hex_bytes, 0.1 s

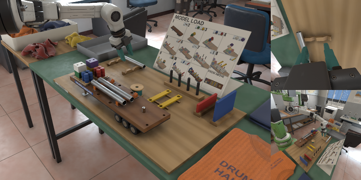R -51 493 1154, 24 95 20, -72 31 -62, 40. Base. Camera 606, -1 51 86, 100 2 0

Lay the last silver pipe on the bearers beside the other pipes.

73D7488768517F7805929800800800
